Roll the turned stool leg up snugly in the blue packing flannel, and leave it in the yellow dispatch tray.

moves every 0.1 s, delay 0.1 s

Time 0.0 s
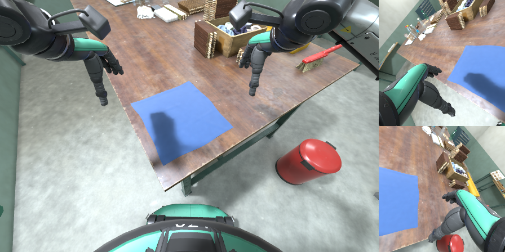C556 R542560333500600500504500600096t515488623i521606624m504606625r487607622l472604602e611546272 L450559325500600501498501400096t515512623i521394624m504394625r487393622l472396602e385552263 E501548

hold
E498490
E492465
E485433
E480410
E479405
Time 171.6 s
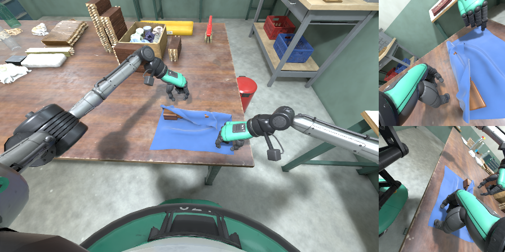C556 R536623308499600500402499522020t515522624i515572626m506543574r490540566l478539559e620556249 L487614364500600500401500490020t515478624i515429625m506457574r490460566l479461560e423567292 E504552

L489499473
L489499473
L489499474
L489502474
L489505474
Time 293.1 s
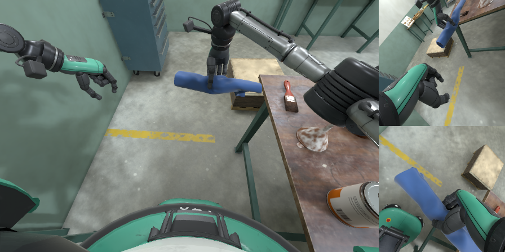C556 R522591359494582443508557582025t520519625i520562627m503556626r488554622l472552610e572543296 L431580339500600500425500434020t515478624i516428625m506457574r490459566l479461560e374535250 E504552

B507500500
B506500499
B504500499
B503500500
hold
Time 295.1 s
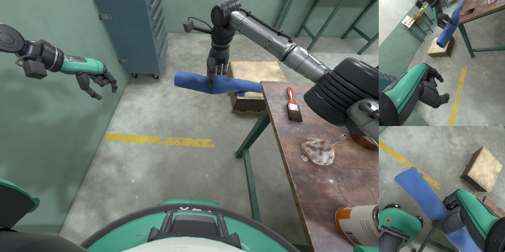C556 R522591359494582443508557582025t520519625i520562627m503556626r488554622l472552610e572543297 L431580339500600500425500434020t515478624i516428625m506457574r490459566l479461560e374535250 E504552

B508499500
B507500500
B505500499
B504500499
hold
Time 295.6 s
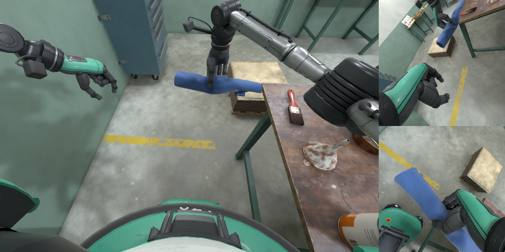C556 R522591359494582443508557582025t521519625i520562627m503556626r488554622l472552610e572543296 L431580339500600500425500434020t515478624i516428625m506457574r490459566l479461560e374535250 E504552

hold
B501500500
B502500500
B504500500
B505500500
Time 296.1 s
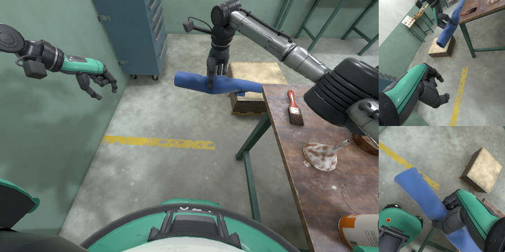C556 R522591359495582443508557582025t521519625i520562627m503556626r488554622l472552610e572543297 L431580339500600500425500434020t515478624i516428625m506457574r490459566l479461560e374535250 E504552

B506500500
B507500500
B509500500
B510500500
B510500499
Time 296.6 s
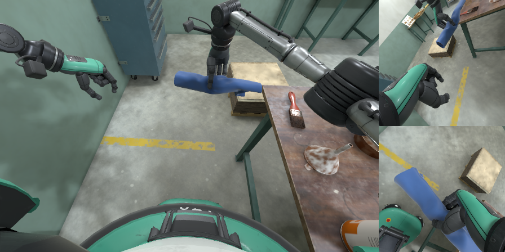C556 R522591359495582443508557582024t521519625i520562627m503556626r488554622l472552610e572543297 L431580339500600500425500434020t515478624i516428625m506457574r490459566l479461560e374535250 E504552

B510500499
B510500500
B510500500
B510500499
B510500499
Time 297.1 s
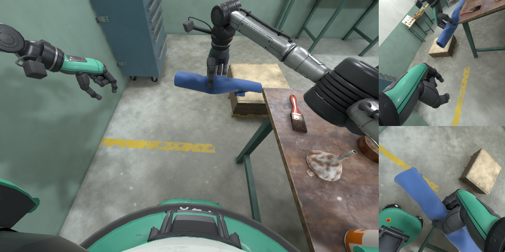C556 R522591359494582443508557582024t521519625i520562627m503556626r488554622l472552610e572543296 L431580339500600500425500434020t515478624i516428625m506457574r490459566l479461560e374535250 E504552

B509500500
B508500500
B507500500
B506500500
B504500500
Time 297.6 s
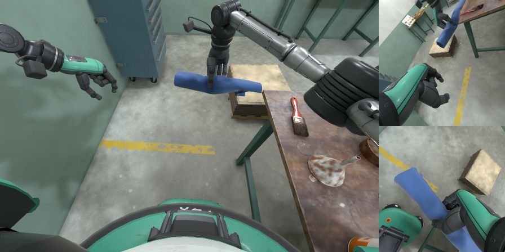C556 R522591359494582443508557582024t521519625i520562627m503556626r488554622l472552610e572543296 L431580339500600500425500434020t515478624i516428625m506457574r490459566l479461560e374535250 E504552

hold
B501500500
hold
B502500500
B504500500
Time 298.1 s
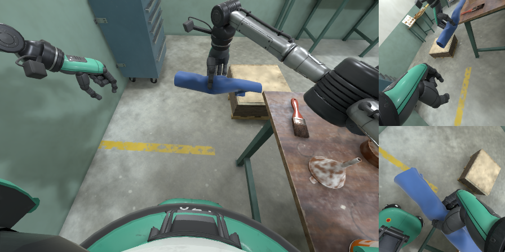C556 R522591359495582443508557582024t521519625i520562627m503556626r488554622l472552610e572543297 L431580339500600500425500434020t515478624i516428625m506457574r490459566l479461560e374535250 E504552

B505500500
B506500499
B507500499
B508500500
B509500500
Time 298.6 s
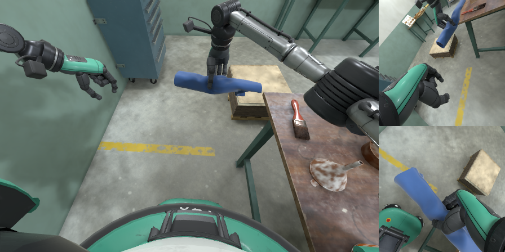C556 R522591359495582443508557582024t521519625i520562627m503556626r488554622l472552610e572543296 L431580339500600500425500434020t515478624i516428625m506457574r490459566l479461560e374535250 E504552

B510500500
B511500499
B511500499
B510501500
B510501500
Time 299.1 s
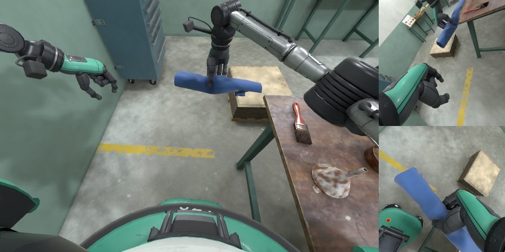C556 R522591359495582443508557582024t521519624i520562627m503556626r488554622l472552610e572543296 L431580339500600500425500434020t515478624i516428625m506457574r490459566l479461560e374535250 E504552

B510500500
B509500500
B508500499
B507500499
B505500500
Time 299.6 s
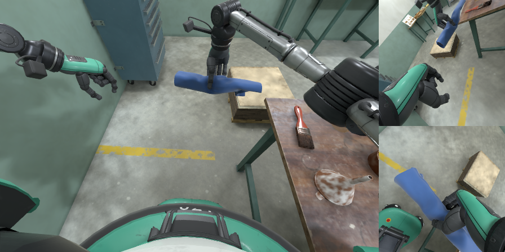C556 R522591359495582443508557582024t521519624i520562627m503556626r488554622l472552610e572543296 L431580339500600500425500434020t515478624i516428625m506457574r490459566l479461560e374535250 E504552

B504500500
hold
B501500500
B501500500
B502500500
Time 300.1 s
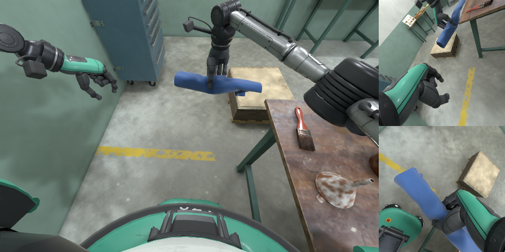C556 R522591359495582443508557582024t521519624i520562627m503556626r488554622l472552610e572543296 L431580339500600500425500434020t515478624i516428625m506457574r490459566l479461560e374535250 E504552

Rl501498499 B504500500
B505500500
B506500500
Rl501497499 B507500500
B509500499
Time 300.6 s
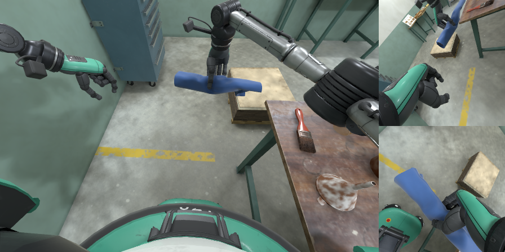C556 R522591359495582443508557582024t521519624i520562627m503556626r488554622l472552610e572543296 L431580339500600500425500434020t515478624i516428625m506457574r490459566l479461560e374535250 E504552

B510500499
B510500500
B510500500
B510500499
B510500499
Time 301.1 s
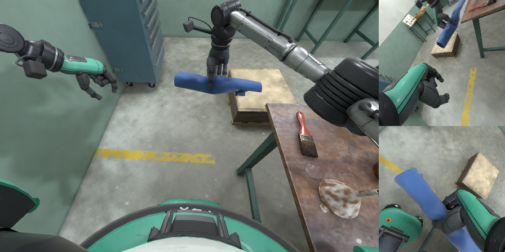C556 R522591359494582443508557582024t521519624i520562627m503555626r488554622l472551610e572543296 L431580339500600500425500434020t515478624i516428625m506457574r490459566l479461560e374535250 E504552

B510500500
B509500500
B508500500
B507500500
B506500500
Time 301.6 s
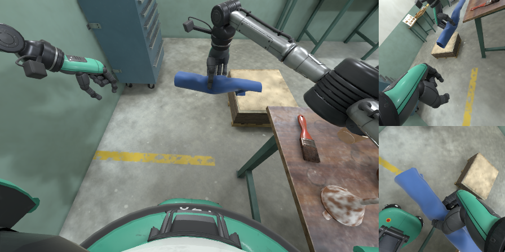C556 R522591359495582443508557582024t521519624i520562627m503555626r488554622l472551610e572543296 L431580339500600500425500434020t515478624i516428625m506457574r490459566l479461560e374535250 E504552

B505500500
hold
B501500500
B501500499
hold
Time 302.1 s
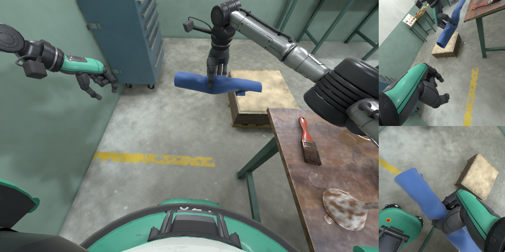C556 R522591359495582443508557582024t521519624i520562627m503555626r488554622l472551610e572543296 L431580339500600500425500434020t515478624i516428625m506457574r490459566l479461560e374535250 E504552

B502500500
B503500500
B504500500
B505500500
B506500500
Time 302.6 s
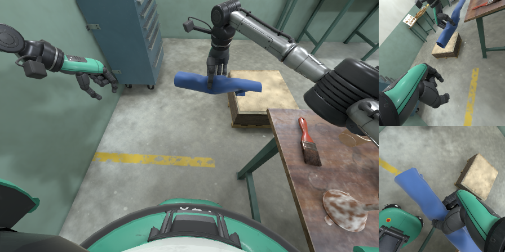C556 R522591359495582443508557582024t521519624i520561627m503555626r488554622l472551610e572543296 L431580339500600500425500434020t515478624i516428625m506457574r490459566l479461560e374535250 E504552

B507500500
B508500500
B509500499
B509500499
B510500500
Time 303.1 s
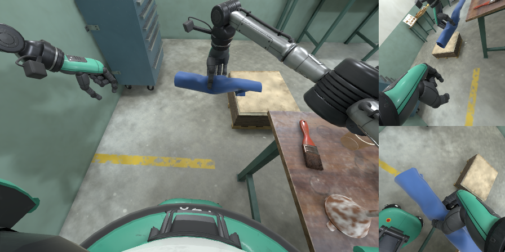C556 R522591359495582443508557582024t521519624i520561627m503555626r488554622l472551610e572543296 L431580339500600500425500434020t515478624i516428625m506457574r490459566l479461560e374535250 E504552

B511500500
B512500500
B513500499
B513500499
B514500499
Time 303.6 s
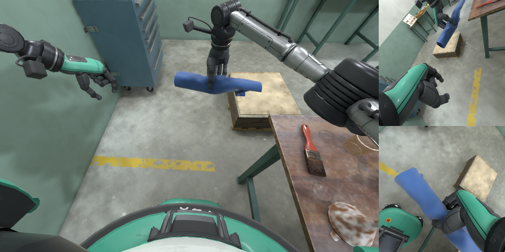C556 R522591359495582443508557582024t521519624i520561627m503555626r488554622l472551610e572543297 L431580339500600500425500434020t515478624i516428625m506457574r490459566l479461560e374535250 E504552

B514500500
B515500500
B515500499
B516500499
B516500500
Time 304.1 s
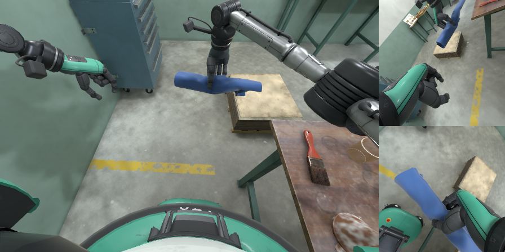C556 R522591359495582443508557582024t521519624i520561627m503555626r488554622l472551610e572543297 L431580339500600500425500434020t515478624i516428625m506457574r490459566l479461560e374535250 E504552

B517500500
B517500499
B517501499
B518501499
B518500499
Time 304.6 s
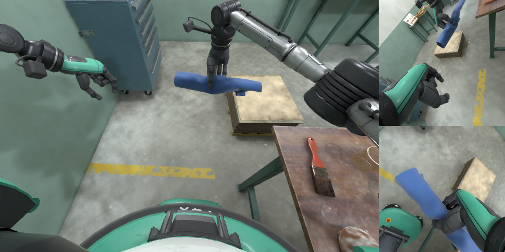C556 R522591359494582443508557582024t521519624i520561627m503555626r488554622l472551610e572543296 L431580339500600500425500434020t515478624i516428625m506457574r490459566l479461560e374535250 E504552

B518500499
B518500500
B518500500
B517500499
B517500499
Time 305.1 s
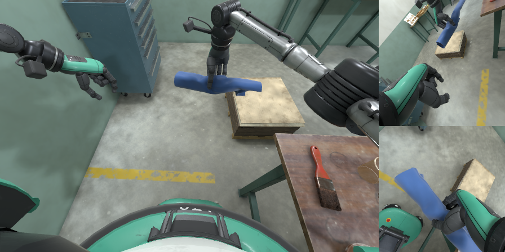C556 R522591359494582443508557582024t521519624i520561627m503555626r488554622l472551610e572543296 L431580339500600500425500434020t515478624i516428625m506457574r490459566l479461560e374535250 E504552

B518500499
B518500499
B517500499
B516500500
B516500500
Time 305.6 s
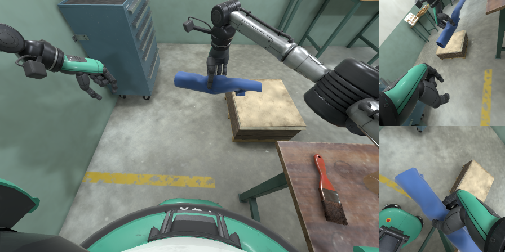C556 R522591359495582443508557582024t521519624i520561627m503555626r488554622l472551610e572543296 L431580339500600500425500434020t515478624i516428625m506457574r490459566l479461560e374535250 E504552

B516500499
B516500499
B515500500
B514500500
B514500499
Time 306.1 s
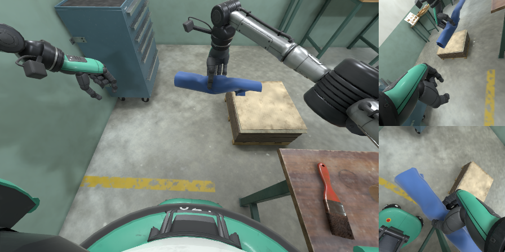C556 R522591359494582443508557582024t521519624i520561627m503555626r488554622l472551610e572543296 L431580339500600500425500434020t515478624i516428625m506457574r490459566l479461560e374535250 E504552

B514500499
B513500500
B512500500
B511500499
B510500499
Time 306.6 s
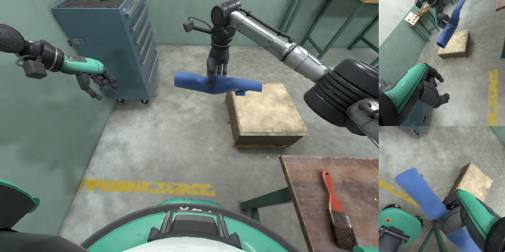C556 R522591359494582443508557582024t521519624i520561627m503555626r488554622l472551610e572543296 L431580339500600500425500434020t515478624i516428625m506457574r490459566l479461560e374535250 E504552

B509500500
B509500500
B508500500
B507500500
B506500499
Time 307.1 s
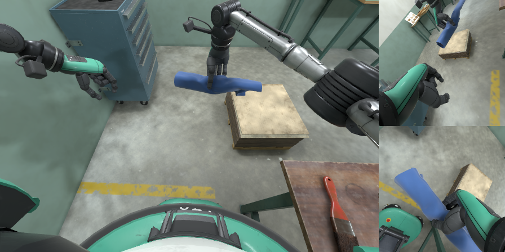C556 R522591359495582443508557582024t521519624i520561627m503555626r488554622l472551610e572543296 L431580339500600500425500434020t515478624i516428625m506457574r490459566l479461560e374535250 E504552

B505500499
B504500500
B503500500
B502500500
hold
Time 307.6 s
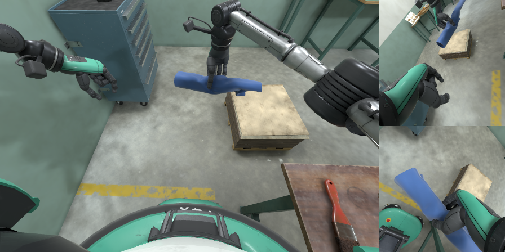C556 R522591359494582443508557582024t521519624i520561627m503555626r488554622l472551610e572543296 L431580339500600500425500434020t515478624i516428625m506457574r490459566l479461560e374535250 E504552

hold
hold
hold
hold
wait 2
B501500500
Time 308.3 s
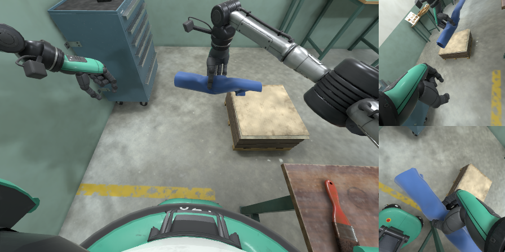C556 R522591359495582443508557582024t521519624i520561627m503555626r488554622l472551610e572543296 L431580339500600500425500434020t515478624i516428625m506457574r490459566l479461560e374535250 E504552

B503500500
B505500500
B506500500
B507500500
B508500500
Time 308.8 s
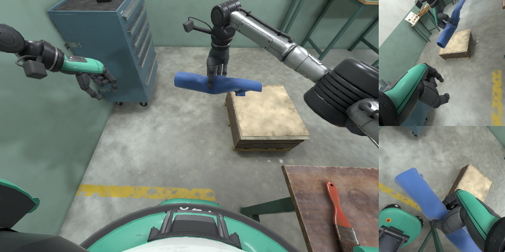C556 R522591359495582443508557582024t521519624i520561627m503555626r488554622l472551610e572543296 L431580339500600500425500434020t515478624i516428625m506457574r490459566l479461560e374535250 E504552

B509500500
B509500500
B510500500
B510500500
B510500500
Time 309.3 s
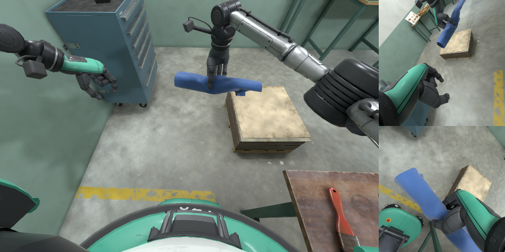C556 R522591359495582443508557582024t521519624i520561627m503555626r488554622l472551610e572543296 L431580339500600500425500434020t515478624i516428625m506457574r490459566l479461560e374535250 E504552

B510500500
B510500500
B509500500
B508500500
B507500500
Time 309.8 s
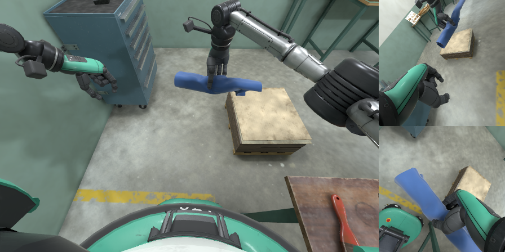C556 R522591359494582443508557582024t521519624i520561627m503555626r488554622l472551610e572543296 L431580339500600500425500434020t515478624i516428625m506457574r490459566l479461560e374535250 E504552

B506500500
B505500500
hold
B501500500
B501500500
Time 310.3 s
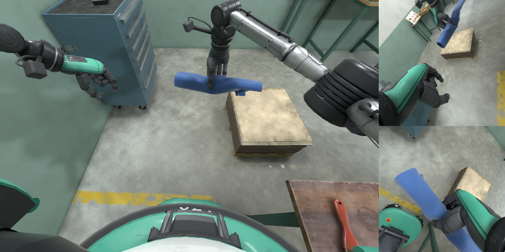C556 R522591359494582443508557582024t521519624i520561627m503555626r488554622l472551610e572543296 L431580339500600500425500434020t515478624i516428625m506457574r490459566l479461560e374535250 E504552

B502500500
B504500500
B505500500
B506500500
B507500500
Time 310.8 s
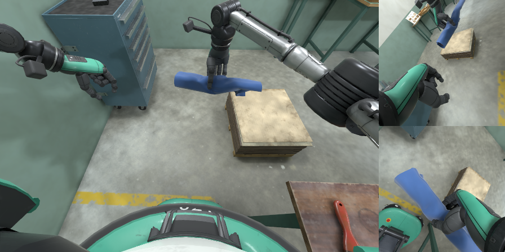C556 R522591359495582443508557582024t521519624i520561627m503555626r488554622l472551610e572543296 L431580339500600500425500434020t515478624i516428625m506457574r490459566l479461560e374535250 E504552

B509500500
B510500500
B510500500
B510500500
B510500500
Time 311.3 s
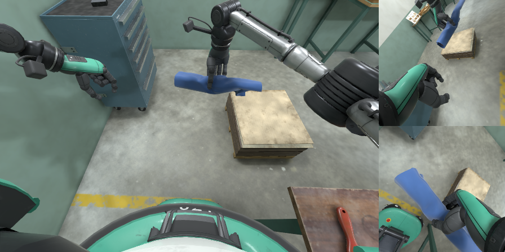C556 R522591359495582443508557582024t521519624i520561627m503555626r488554622l472551610e572543296 L431580339500600500425500434020t515478624i516428625m506457574r490459566l479461560e374535250 E504552

B510500500
B510500500
B509500500
B508500500
B506500500
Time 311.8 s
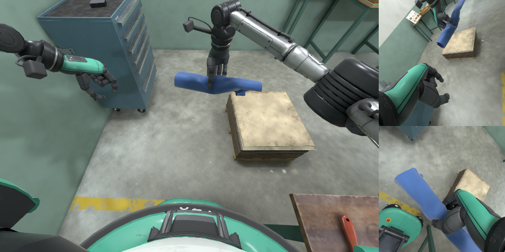C556 R522591359494582443508557582024t521519624i520561627m503555626r488554622l472551610e572543296 L431580339500600500425500434020t515478624i516428625m506457574r490459566l479461560e374535250 E504552

B505500500
B504500500
hold
hold
B501500500
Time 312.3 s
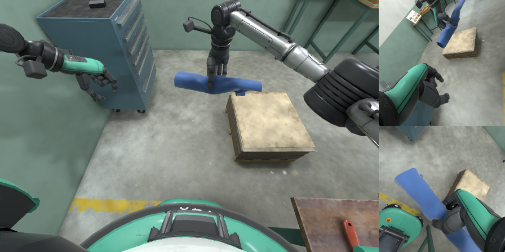C556 R522591359494582443508557582024t521519624i520561627m503555626r488554622l472551610e572543296 L431580339500600500425500434020t515478624i516428625m506457574r490459566l479461560e374535250 E504552

B503500500
B505500500
B506500500
B507500500
B508500500
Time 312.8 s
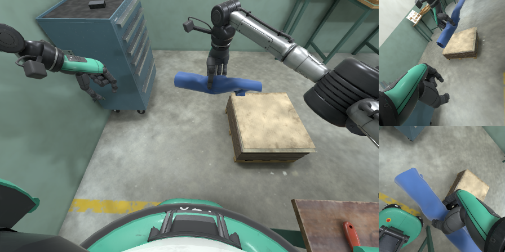C556 R522591359495582443508557582024t521519624i520561627m503555626r488554622l472551610e572543296 L431580339500600500425500434020t515478624i516428625m506457574r490459566l479461560e374535250 E504552

B509500500
B509500500
B510500500
B511500500
B511500500
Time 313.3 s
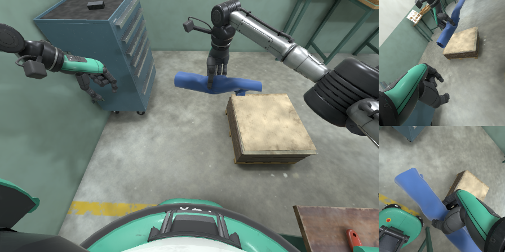C556 R522591359495582443508557582024t521520624i520561627m503555626r488554622l472552610e572543297 L431580339500600500425500434020t515478624i516428625m506457574r490459566l479461560e374535250 E504552

B510500500
B509500500
B508500500
B507500500
B506500500
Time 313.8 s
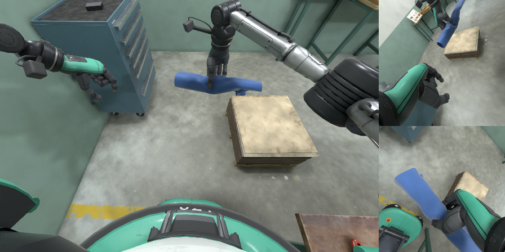C556 R522591359494582443508557582024t521520624i520561627m503555626r488554622l472551610e572543296 L431580339500600500425500434020t515478624i516428625m506457574r490459566l479461560e374535250 E504552

B505500500
B504500500
hold
hold
B502500500
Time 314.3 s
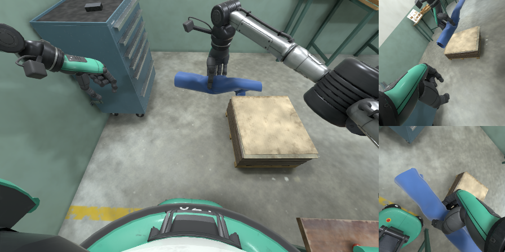C556 R522591359494582443508557582024t521519624i520561627m503555626r488554622l472551610e572543296 L431580339500600500425500434020t515478624i516428625m506457574r490459566l479461560e374535250 E504552

B505500500
B507500500
B509500499
B510500499
B509500500
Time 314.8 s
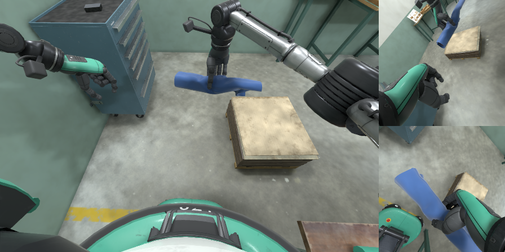C556 R522591359495582443508557582024t521520624i520561627m503555626r488554622l472552610e572543296 L431580339500600500425500434020t515478624i516428625m506457574r490459566l479461560e374535250 E504552

B508500501
B506500500
B504500500
hold
hold
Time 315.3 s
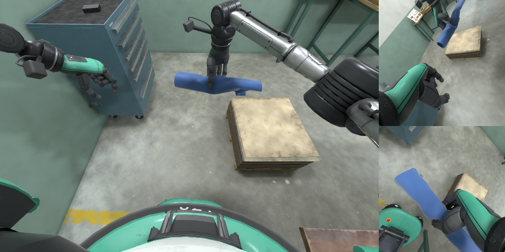C556 R522591359495582443508557582024t521520624i520561627m503555626r488554622l472552610e572543296 L431580339500600500425500434020t515478624i516428625m506457574r490459566l479461560e374535250 E504552

hold
hold
Rt497533491i500479493
Rt497530493i500481494m501491496r500497499
Rt496528493i499482494r500498499
